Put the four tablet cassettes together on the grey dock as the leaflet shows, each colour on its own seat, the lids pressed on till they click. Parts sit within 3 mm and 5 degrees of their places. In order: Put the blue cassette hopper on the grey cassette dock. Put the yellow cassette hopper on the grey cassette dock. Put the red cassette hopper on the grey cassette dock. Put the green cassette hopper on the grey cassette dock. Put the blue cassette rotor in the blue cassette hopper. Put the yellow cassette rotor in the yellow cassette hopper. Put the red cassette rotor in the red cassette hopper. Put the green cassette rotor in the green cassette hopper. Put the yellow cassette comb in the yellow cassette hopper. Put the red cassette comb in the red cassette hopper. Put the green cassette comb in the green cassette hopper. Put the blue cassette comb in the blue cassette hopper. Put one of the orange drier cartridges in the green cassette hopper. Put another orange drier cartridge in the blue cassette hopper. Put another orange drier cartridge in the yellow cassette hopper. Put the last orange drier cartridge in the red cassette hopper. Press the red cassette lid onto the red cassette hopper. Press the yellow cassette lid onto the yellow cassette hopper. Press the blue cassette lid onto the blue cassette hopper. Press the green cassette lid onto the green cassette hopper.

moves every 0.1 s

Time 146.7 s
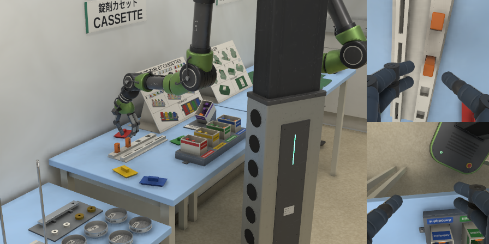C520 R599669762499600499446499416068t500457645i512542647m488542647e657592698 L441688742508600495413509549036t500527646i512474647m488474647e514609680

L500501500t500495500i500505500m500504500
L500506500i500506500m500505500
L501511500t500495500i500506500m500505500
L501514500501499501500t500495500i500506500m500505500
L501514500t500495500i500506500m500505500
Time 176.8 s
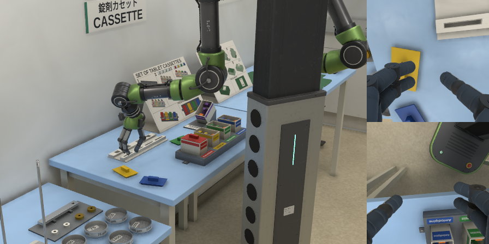C520 R599669762499600499446499416068t500457645i512542647m488542647e657592698 L448690698489599491570514570032t500525645i512475647m488476647e525609676

L478516451504505494500
L489514463504503494500
L496511477502502495500
L500507488
hold
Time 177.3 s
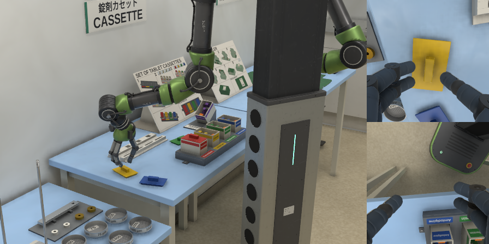C520 R599669762499600499446499416068t500457645i512542647m488542647e657592698 L445695686496600496574506567032t500525645i512475647m488476647e515609678

hold
L501500500500500500500
hold
hold
L501506500t500496501i500505500m500505500
L501512501
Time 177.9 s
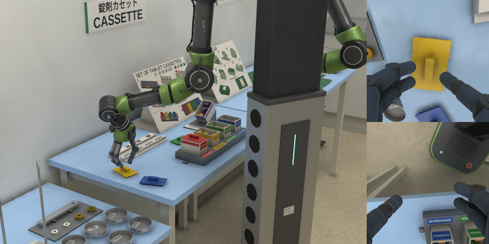C520 R599669762499600499446499416068t500457645i512542647m488542647e657592698 L445696686496600496574505567031t500524645i512476647m488477647e515609678

L501516501t500496500i500505500m500505500
L501515500t500495500i500505500m500505500
L501510500t500494500i500505500m500505500
Li500505500m500505500
Lt500495500i500505500m500505500
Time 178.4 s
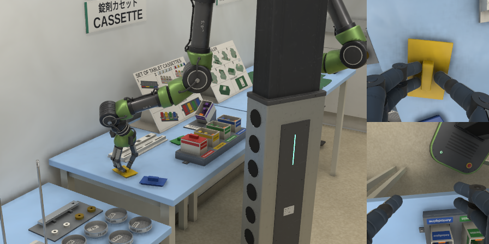C520 R599669762499600499446499416068t500457645i512542647m488542647e657592698 L445701686496600496574505567015t500516646i512484647m488485647e513609677

Lt500495500i500505500m500506500
L500497500t500494500i500505500m500501500
L501493500t500498499i500502499m500503499
L501486503t500494497i500505498m500506498
L503479508500499500500t500490495i500508496m500509496
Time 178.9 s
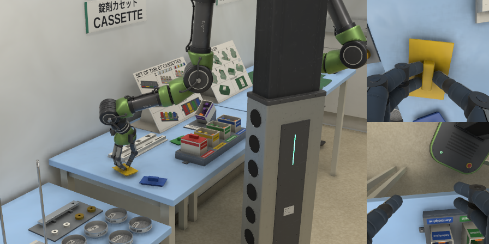C520 R599669762499600499446499416068t500457645i512542647m488542647e657592698 L445698686496600496574505567010t500514646i512486647m488487647e514609678

L508472519500498500500t500489495m500509496
L514466531500497500500t500489495i500509496m500510496
L522465544500496500500i500509497
L528466551500495500500
L536469554501495500500
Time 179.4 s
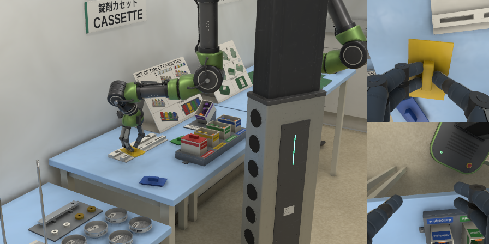C520 R599669762499600499446499416068t500457645i512542647m488542647e657592698 L453685702496600495570506571009t500513645i512487646m488487647e524609676

L541473554501495500500
L547477552501494499500
L551480549501494499500
L556483545501494499500
L559485542501495500500
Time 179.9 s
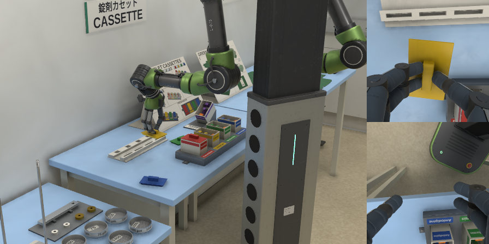C520 R599669762499600499446499416068t500457645i512542647m488542647e657592698 L471676721496600495565506576009t500513645i512487646m488487647e534607667

L563488538501495500500
L565490534502495500500
L567493530502494499500
L568496527502495499500
L570500524501495499500
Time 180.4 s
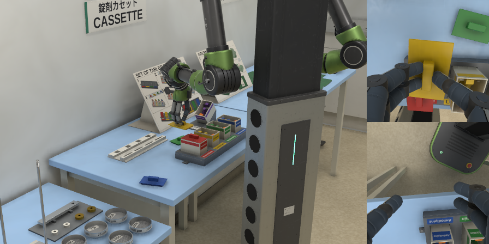C520 R599669762499600499446499416068t500457645i512542647m488542647e657592698 L498672736496600495559506581009t500513645i512487646m488487647e532604651

L569504521501495499500
L562509517501496499500
L552513513501497499500
L536514509
L522514505
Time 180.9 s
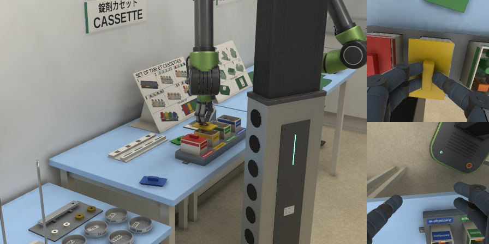C520 R599669762499600499446499416068t500457645i512542647m488542647e657592698 L523676743497600495554506584009t500513645i512487646m488487647e518604646

L510510502
hold
hold
hold
L499502500
L499504501499500501500
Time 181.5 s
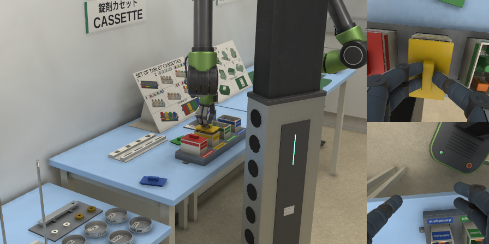C520 R599669762499600499446499416068t500457645i512542647m488542647e657592698 L525678743497600496554505584009t500513645i512487646m488487647e517604647

L499508501
L500511501
L500513500
L500514500
L500514500
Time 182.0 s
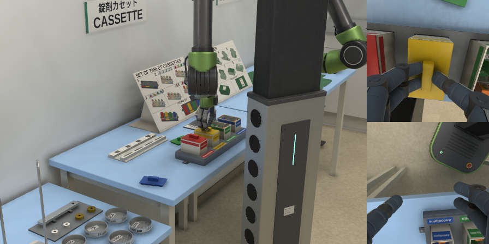C520 R599669762499600499446499416068t500457645i512542647m488542647e657592698 L525682744496600495554506584009t500512644i512486646m488487647e517604648

L499517499t500491497
L499517498
L499517498
L499517498499500501500
hold
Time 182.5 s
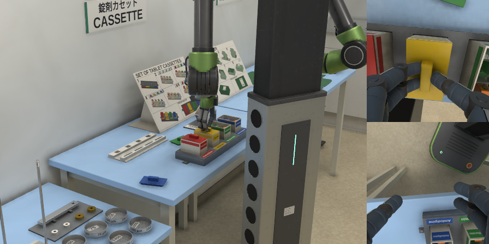C520 R600669761499600500446499416068t500457645i512542647m488542647e657592698 L525682744496600496554506584009t500511643i512485646m488485646e517604649

hold
hold
L499509499t500496499i500505499m500506499
L499502499500499500500t500500501i500501500m500501500
L500500500t500502500i500499500m500499500
L500500500t500503500i500497500m500497500
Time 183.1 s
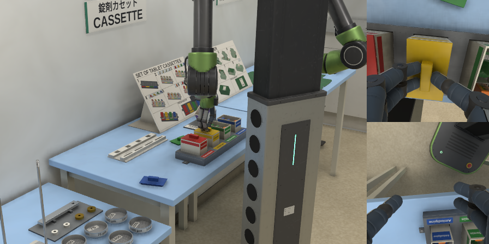C520 R599669762499600499446499416068t500457645i512542647m488542647e657592698 L525682744496600495554506584010t500511644i512484647m488484646e516605648

L500497500t500504500i500496500m500496500
L498494500t500511501i500492500m500492500
L490489504502499501500t500512501
L479485508503497502500t500509501i500496500m500496500
L460486510503494504500
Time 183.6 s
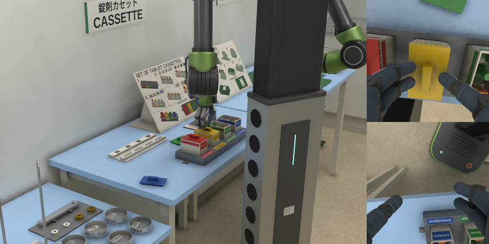C520 R599669762499600499446499416068t500457645i512542647m488542647e657592698 L522679745495600497552505585031t500524644i512476647m488476646e517604648

L444490509502491506500t500502501
L432495505500490507500
L426499499498490507500
L424501492497492507500
L424503486496493507500
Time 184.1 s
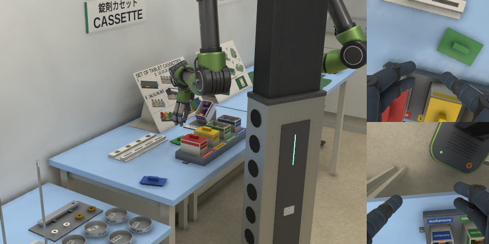C520 R599669762499600499446499416068t500457645i512542647m488542647e657592698 L495677747488599496540509591033t500526645i512476647m488476646e526606654

L425505478495495507500
L427506471494496507500
L432507462493497506500
L437508455493499504500
L444510446493500502500
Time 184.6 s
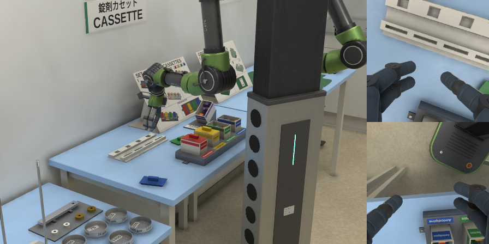C520 R599669762499600499446499416068t500457645i512542647m488542647e657592698 L465679734480597488534519592033t500526645i512476647m488476646e530607665

L452511439493501501500
L464512432493502499500
L475513427494502498500
L489514424496502496500
L502515423498501495500
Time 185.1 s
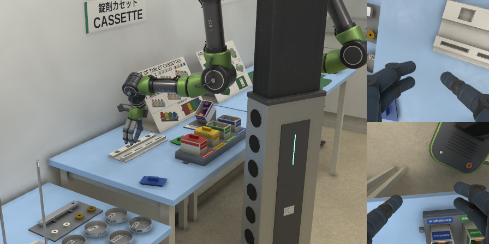C520 R599669762499600499446499416068t500457645i512542647m488542647e657592698 L450684706482596481537525590033t500526645i512476647m488476646e532608672

L515515424500500494500
L526515427502497493500
L536515433505494493500
L543515439507491493500
L544515450508490494500
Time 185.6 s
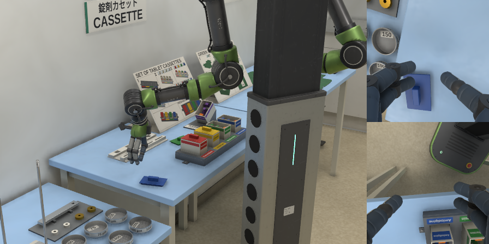C520 R599669762499600499446499416068t500457645i512542647m488542647e657592698 L460690676492599486534516593033t500526645i512476647m488476646e540606681

L541514461508489495500
L532513475507491496500
L522511486505493497500
L513507495
L506503498501498498500
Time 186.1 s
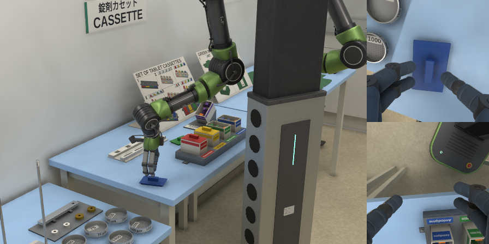C520 R599669762499600499446499416068t500457645i512542647m488542647e657592698 L472695666498600495523506597033t500526645i512476647m488476646e539605690

hold
hold
hold
L500507500t500495500i500505500m500505500
L501513500499500500500
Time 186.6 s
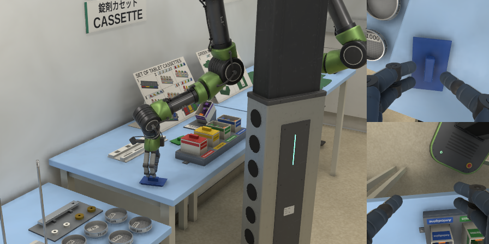C520 R599669762499600499446499416068t500457645i512542647m488542647e657592698 L473696666499600495523505597031t500525645i512477647m488477646e539606690

L501517500t500495500i500505500
L500515500t500495500i500505500m500505500
L500510500t500495500i500505500m500505500
L500505500t500495500i500505500
Lt500495500i500505500m500505500
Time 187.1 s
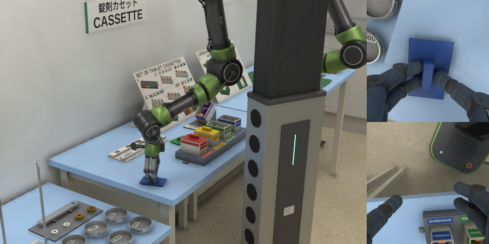C520 R599669762499600499446499416068t500457645i512542647m488542647e657592698 L474701666499600494523506597015t500517645i512484647m488484646e537606689

L500500500t500495500i500505500m500505500
L500498500t500495500i500501500m500505500
L500494501t500498499i500502499m500502499
L498488506500501500500t500494497i500505498m500504498
L494483513t500491495i500509496m500507496
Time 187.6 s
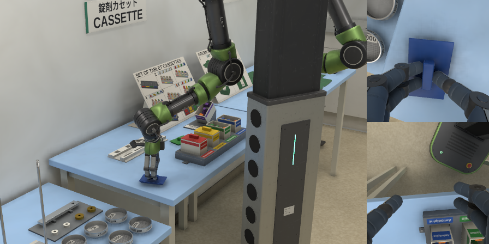C520 R599669762499600499446499416068t500457645i512542647m488542647e657592698 L473699667499600494523506597010t500514645i512486647m488486647e538606689

L489479528500502500500t500490496i500509497m500508497
L484477543500502500500t500490496i500509497
L481478558500503500500
L480479567501503500500
L481481572501503500500m500508497
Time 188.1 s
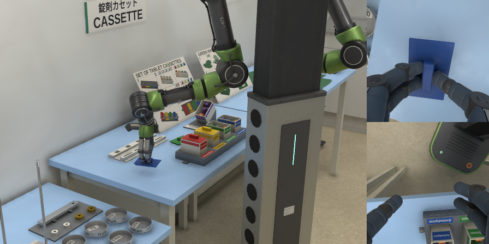C520 R599669762499600499446499416068t500457645i512542647m488542647e657592698 L466690687499600493527507596009t500513645i512487647m488487646e543605681

L482483574502503501500
L486484576502504501500
L490485577502504500500
L495485578501504500500
L500486578501504500500
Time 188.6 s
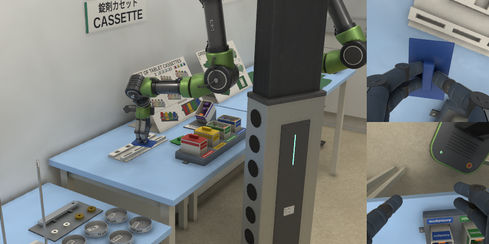C520 R599669762499600499446499416068t500457645i512542647m488542647e657592698 L461683719498600493532507595009t500513645i512487647m488487646e534607670

L507487577501504500500
L513488576502505500500
L522488574502505500500
L529488571501505500500
L538489566501505500500
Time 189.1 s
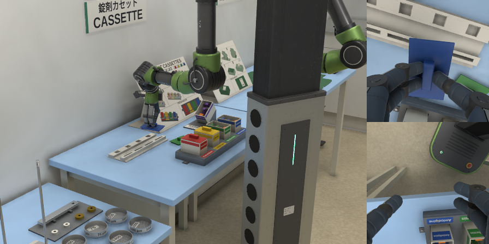C520 R599669762499600499446499416068t500457645i512542647m488542647e657592698 L469678750497600494538507592009t500513645i512487647m488487646e521609673

L546490561501505499500
L554492554501505499500
L559492549501505499500
L564494542501505500500
L568495537501505500500
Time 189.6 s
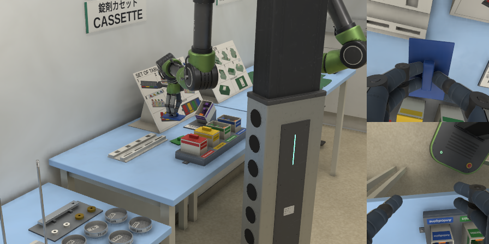C520 R599669762499600499446499416068t500457645i512542647m488542647e657592698 L492675772497600494545507589009t500513645i512487647m488487646e516609679

L571496530501504500500
L573497526501504499500
L575498521501504499500
L576499517501504499500
L576501514500503499500
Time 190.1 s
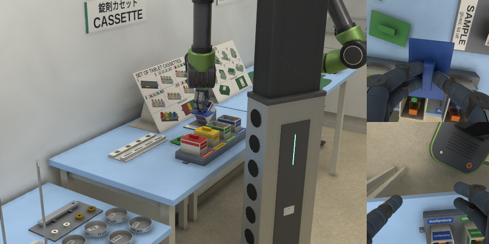C520 R599669762499600499446499416068t500457645i512542647m488542647e657592698 L524674782497600495550506586009t500513645i512487647m488487646e516609684

L575502511500503499500
L569505507500503499500
L560506504
L543508502501502499500
L528508501
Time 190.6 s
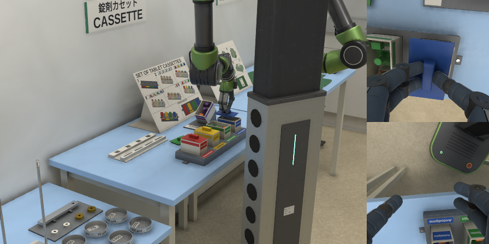C520 R599669762499600499446499416068t500457645i512542647m488542647e657592698 L549677786497600495553506584009t500513645i512487647m488487646e520608690

L513506500
L505503499500500500500
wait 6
L499499499
hold
hold
L499501499
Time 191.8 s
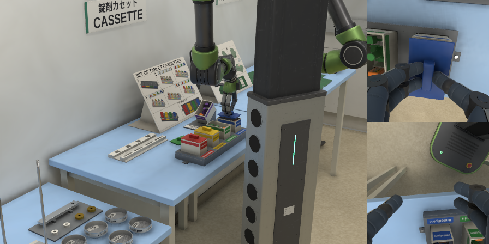C520 R599669762499600499446499416068t500457645i512542647m488542647e657592698 L551678786497600495554506584009t500513645i512487647m488487646e521608691

L499504499500500501500
L499507499
L500510499
L500512499
L500514499
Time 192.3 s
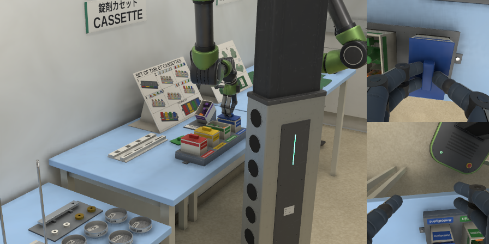C520 R599669762499600499446499416068t500457645i512542647m488542647e657592698 L551681786496600495554506584009t500513645i512487647m488487646e521608692

L500515499
L499517498t500492497i500510496m500509497
L498517498t500492497i500509497m500508497
hold
hold
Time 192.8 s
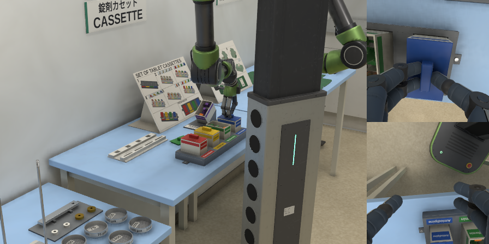C520 R599669761499600500446499416068t500457645i512542647m488542647e657592698 L552682786496600496554505584009t500511643i512485646m488485646e521607693

hold
L498508498499500500500t500494498i500508498m500507498
L499501498500500500500t500498500i500503500m500503500
L499500499t500501500i500499500m500499500
L499499499t500502500i500498500m500498500
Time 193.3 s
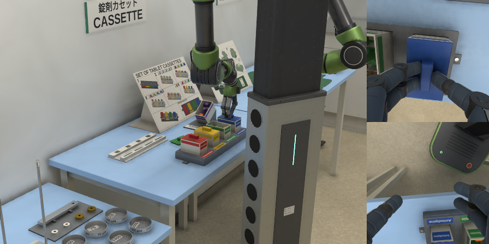C520 R599670762499600499446499416068t500457645i512542647m488542647e657592698 L552682786496600496554505584010t500511643i512485646m488484646e521608692

L499497499t500504500i500497500m500497500
L499493498500501500500t500505500i500496500m500496500
L496485497500504500500t500510501i500493500m500493500
L491478495500509500500t500509501
L480479492500517500500t500507501
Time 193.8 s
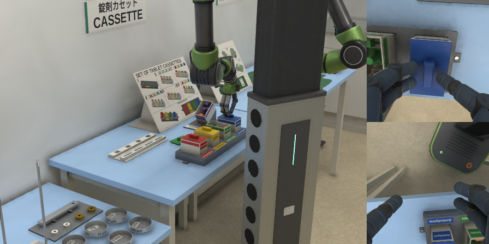C520 R599669762499600499446499416068t500457645i512542647m488542647e657592698 L551679786496600496556505583024t500519644i512478646m488478646e520608691

L471485488500526500500t500504501
L464494485500533499500
L461501484500537499500m500500501
L460506484500538499500
L460510484500538500500
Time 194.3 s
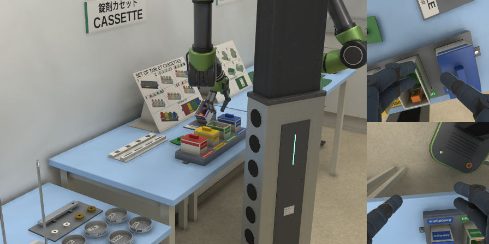C520 R599669762499600499446499416068t500457645i512542647m488542647e657592698 L538675781496600498584505554032t500525645i512476646m488475646e517609687

L460512484500538500500
L461514485500538500500
L461515485500538500500
L461517484500538501500
L461518484500537501500
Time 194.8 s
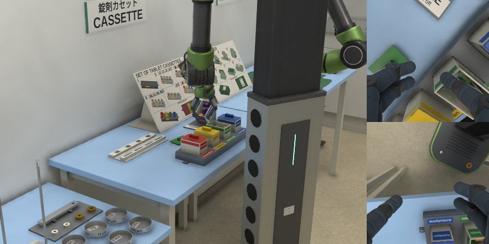C520 R599669762499600499446499416068t500457645i512542647m488542647e657592698 L519682774495600501600505495032t500525645i512476646m488476647e515608690

L461519484499537501500
L461520484499537501500
L462521485499536500500
L466521486499532500500
L471519488500527500500
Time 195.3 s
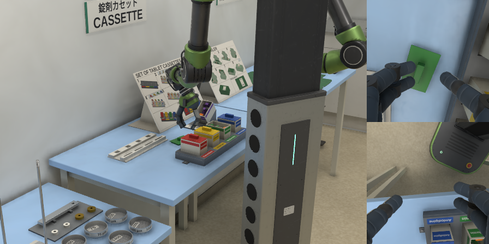C520 R599669762499600499446499416068t500457645i512542647m488542647e657592698 L503690767496600503584505446032t500525645i512476646m488476647e512607696

L480516491500520501500
L487512494500513501500
L494507496500507501500
hold
hold
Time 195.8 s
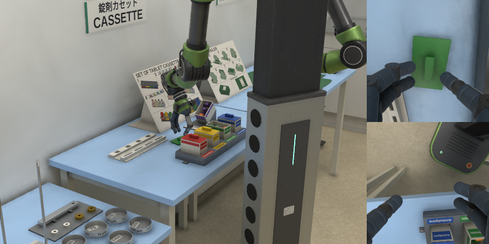C520 R599669762499600499446499416068t500457645i512542647m488542647e657592698 L497695765496600504572505431032t500525645i512476646m488476647e510606699

L500500499
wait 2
L500506500t500496500i500504500m500506499
L501512500
L501516500t500496500i500504500
L501515500t500496500i500504500m500505500
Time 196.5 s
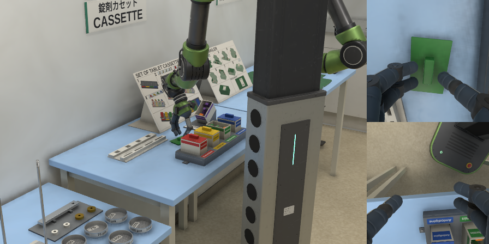C520 R599669762499600499446499416068t500457645i512542647m488542647e657592698 L498698765496600504572505430025t500522645i512479646m488480646e510606700

L500510500t500496500i500504500
L500505499t500496500i500504500m500504500
Lt500496500i500504500m500504500
Lt500496500i500504500m500504500
L500497499t500496500i500504500m500504500
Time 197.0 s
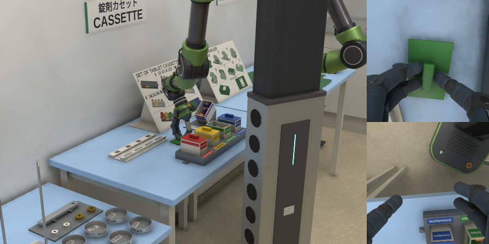C520 R599669762499600499446499416068t500457645i512542647m488542647e657592698 L498701765496600504572505431013t500516645i512485646m488486646e509606702

L500493499t500496500i500504500m500500501
L501485499t500499500i500501500m500501500
L502477499502498500500t500496498i500503499m500504498
L506466499505493501500t500493496i500506497m500508496
L511457498508487501500t500490495i500508496m500509496
